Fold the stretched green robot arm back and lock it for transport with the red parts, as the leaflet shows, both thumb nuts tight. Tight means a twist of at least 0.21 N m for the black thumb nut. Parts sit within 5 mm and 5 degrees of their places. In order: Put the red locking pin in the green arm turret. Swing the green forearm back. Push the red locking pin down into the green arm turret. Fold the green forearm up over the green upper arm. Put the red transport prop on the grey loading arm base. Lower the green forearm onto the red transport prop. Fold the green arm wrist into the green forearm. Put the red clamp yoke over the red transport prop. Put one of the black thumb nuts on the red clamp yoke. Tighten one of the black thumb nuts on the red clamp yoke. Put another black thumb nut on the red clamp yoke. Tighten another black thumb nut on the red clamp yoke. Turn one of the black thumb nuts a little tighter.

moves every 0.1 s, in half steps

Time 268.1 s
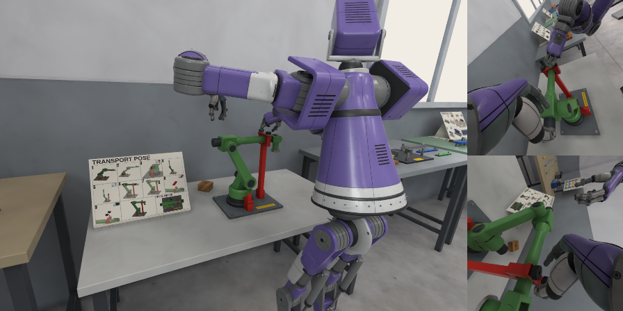C517 R544554550486570570402500480025t515519624i515574625m506543574r490540566e632564524 L483537510498600497437497423038t515480624i524427625m506427625r490460566e471497422

R492478532500464500500
R490488531500462500500
R490494531500462500500
R490498531499464502500
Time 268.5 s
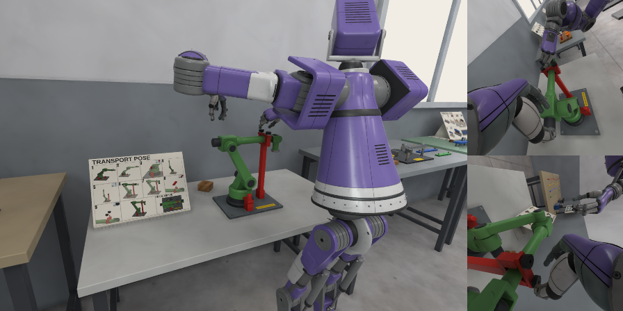C517 R542552556468570564411501454025t515519624i515574625m506543574r490540566e637558531 L483537510498600497437497423038t515480624i524427625m506427625r490460566e471497422

R490500531499464502500
R491506529499468502500
R494512524500474500500
R495522518500478500500
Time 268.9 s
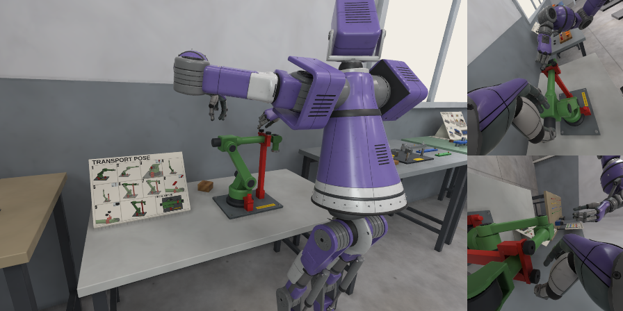C517 R540554561455570555423500436025t515519624i515574625m506543574r490540566e639554534 L483537510498600497437497423038t515480624i524427625m506427625r490460566e471497422

R495530513500482500500
R496526507
R498512504
hold
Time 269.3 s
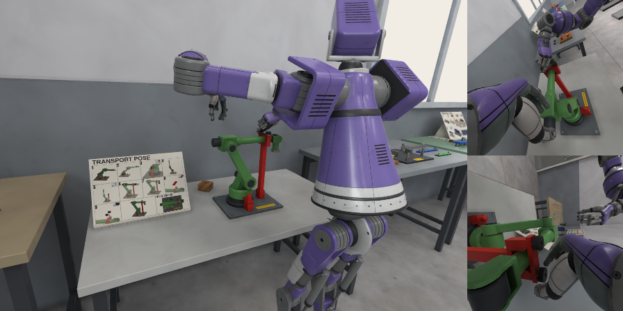C517 R539558563452570552427500432025t515519624i515574625m506543574r490540566e640554534 L483537510498600497437497423038t515480624i524427625m506427625r490460566e471497422

hold
R502502501500492500500t500504500i500496500
R504504502500486500500t500510500i500490500
R504502502500490500500t500512500i500488500
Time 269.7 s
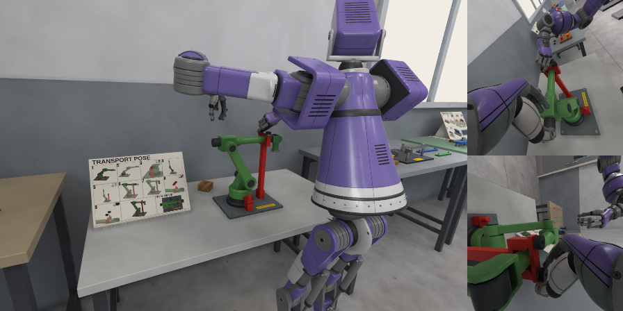C517 R539558563449570549431500428016t515525624i515568626m506543574r490540566e640554534 L483537510498600497437497423038t515480624i524427625m506427625r490460566e471497422

R502500501500496500500t500511500i501488500
R500500500t500502500i500498500
Rt502514495i503484494m500500499r500500499
Rt504530488i506469486m500500497r500500497
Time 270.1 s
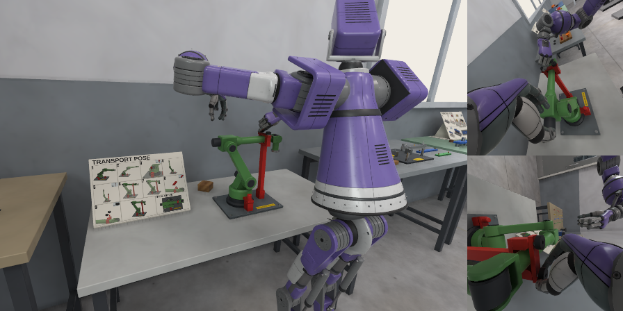C517 R539558563448570549431500427012t515527624i515564625m506544574r490540565e640554534 L483537510498600497437497423038t515480624i524427625m506427625r490460566e471497422

Rt505541480i508460478
Ri508462479m500500497r500500497
Rt504541480i508461479m500500497r500500497
Ri508460478m500500497
R500500500500504500500m500500497r500500497
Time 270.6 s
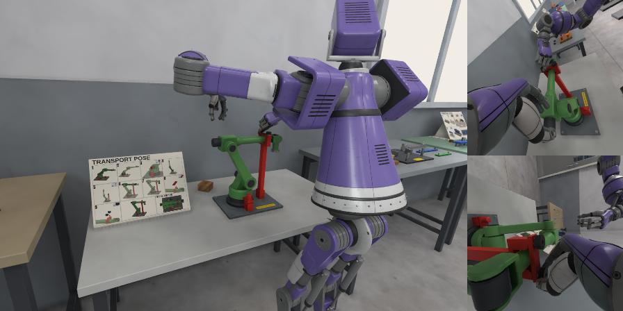C517 R539558563448570549431500427010t515529624i515564625m507544569r490540560e640554534 L483537510498600497437497423038t515480624i524427625m506427625r490460566e471497422

R498500499500518500500
R497502496500530500500m500500497r500501497
R496500495500538500500
R496500495500538500500t506540480m500500497
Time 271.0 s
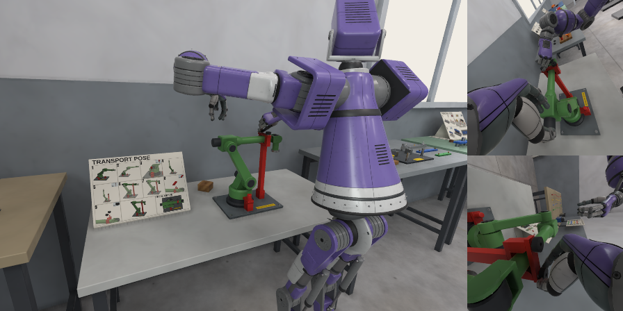C517 R539558562460570559417500444010t514529624i516564625m507544565r490541557e640556533 L483537510498600497437497423038t515480624i524427625m506427625r490460566e471497422

R496500495500538500500r500501499
R495500497501538498500
R495500497501540498500m500501498r500501499
R495500497501540498500
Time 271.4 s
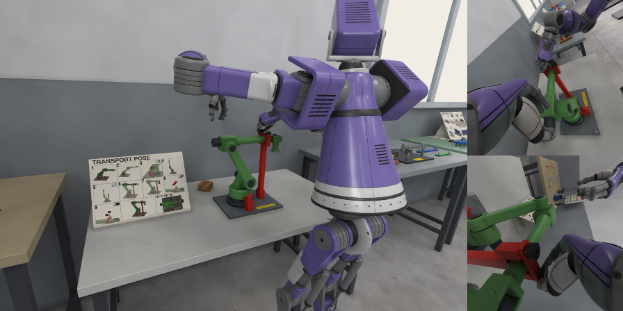C517 R539558562475570567406500465010t514529624i516564625m507544564r490542556e635559530 L483537510498600497437497423038t515480624i524427625m506427625r490460566e471497423

R495500497500540500500
R494500499500538500500
R494500499501538498500
R496500500501538498500t509541479r500501500e460498495
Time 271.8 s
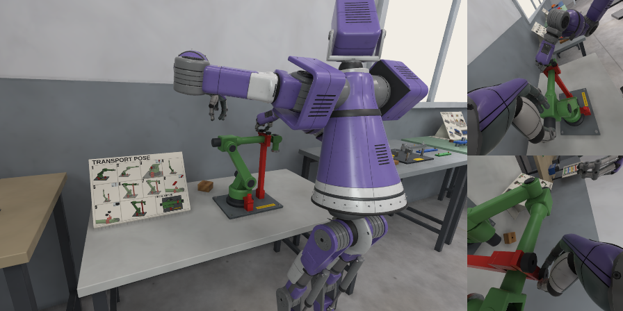C517 R538558562496571571400500495011t512528624i516563625m507545562r490542556e627562526 L483537510498600497437497423038t515480624i524427625m506427625r490460566e471497423

R496500500501540498500i507462479e463488505
R496500500501540498500e465480511
R496500500501540498500e461480509
R496498500501536498500
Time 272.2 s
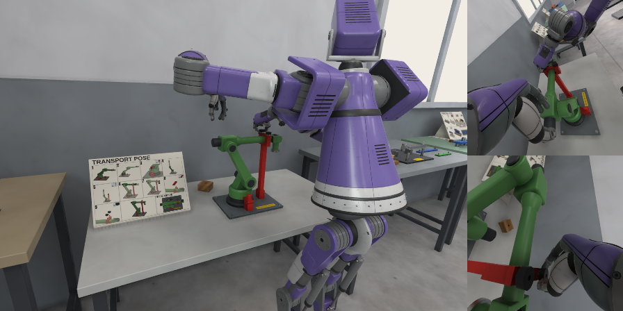C517 R538558562516571569403500522011t512527624i516562624m507545562r490543556e620559528 L483537510498600497437497423038t515480624i524427625m506427625r490460566e471497422

R497498501501528498500
R498498499500518500500t511543479i507464481
R500498500500510500500
hold
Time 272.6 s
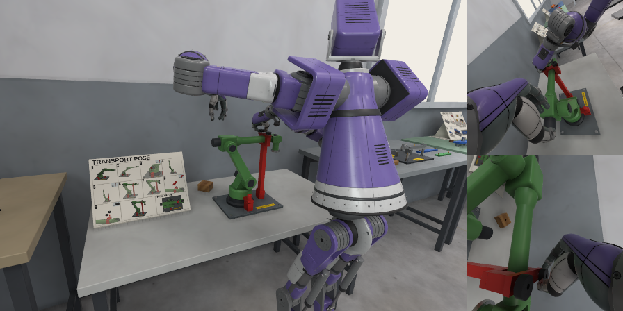C517 R538558562522571567405499532011t512527624i516562624m507545562r490543556e615558527 L483537510498600497437497423038t515480624i524427625m506427625r490460566e471498423

hold
R503500499501488498500t511541482i506468485
R503500499501474498500t504519495i502484495
R503500499501480498500t499500500i501500500
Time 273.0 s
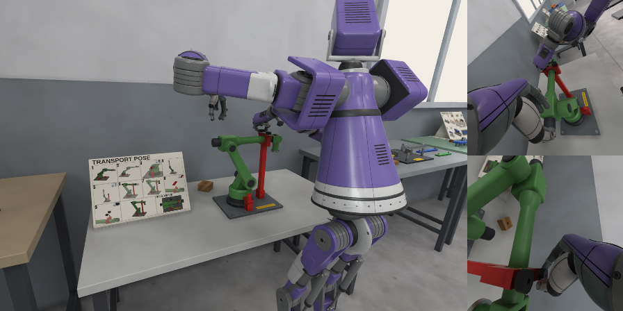C517 R538558562515570570402500521012t513526625i515563625m507545562r490543556e618558528 L483537510498600497437497423038t515480624i524427625m506427625r490460566e471497422

R503500499500492500500t499499500i501500500
Rt499499500i501501500
R498500499t499499499i500501499
Rt499497499i500503499
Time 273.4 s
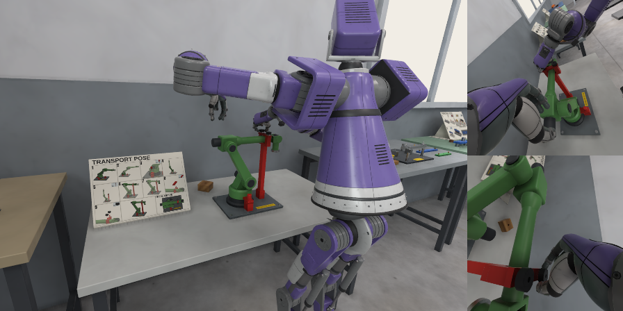C517 R538558562514570570402500520016t512524625i516564625m507545562r490543556e619559528 L483537510498600497437497423038t515480624i524427625m506427625r490460566e471497422

R500500500t501491499i499512500m500499505r500498504
Rt502494500i499512501m500499506r500499505
Rt502497500i499507501m500500506r500499505
Rt502501500i500500501m499500506r500499505
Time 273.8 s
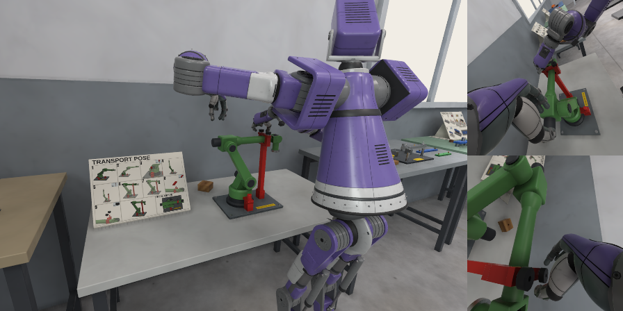C517 R538558562514570570402500520027t514518624i515576625m507544569r490542561e619559528 L483537510498600497437497423038t515480624i524427625m506427625r490460566e471498423

R500500500500494500500m499500506r500499505
R503500499500480500500t501501500r500499504
R506500501500470500500m500500502
R506500501500464500500
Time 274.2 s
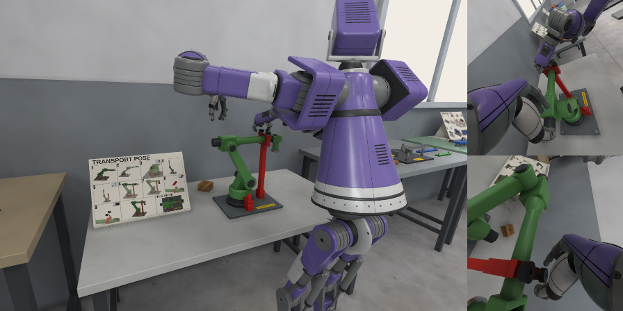C517 R538558562504570571400500505025t515519624i516574626m506544574r490541566e624558529 L483537510498600497437497423038t515480624i524427625m506427625r490460566e471498423

R506500501500464500500
R506500501500462500500m500500501
R504502500498464499500
R504500502498464499500
